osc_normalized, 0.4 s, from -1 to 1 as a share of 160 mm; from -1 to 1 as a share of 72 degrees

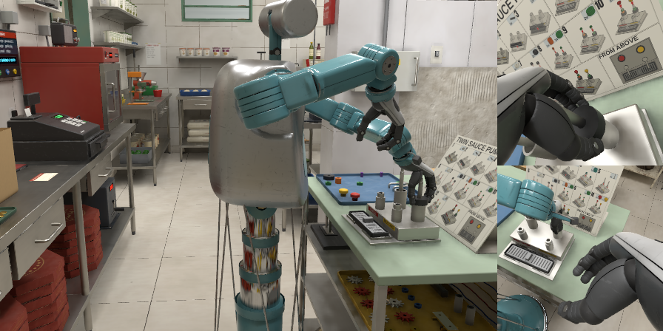R 259 -323 334, -35 43 -83, 94 13 -33, 40, tips 15 19 125, 21 74 125, 4 74 125. L 476 -122 117, 1 -2 -100, -88 -48 0, 44, tips 16 -16 124, 24 -74 125, 6 -75 125. Base. Camera -54 -1414 529, 1 97 -23, 100 -1 0

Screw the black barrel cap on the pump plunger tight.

[0.000, 0.000, 0.000, 0.000, 0.000, 0.000, 0.16, 0.000, 0.000, 0.000, 0.000, 0.000, 0.000, 0.000, 0.000, 0.000, 0.003, 0.004, -0.001, 0.009, -0.011, -0.612, 0.40, 0.000, 0.000, 0.000, -0.002, 0.006, -0.002, 0.000, 0.000, 0.000, 0.000, 0.000, 0.000]
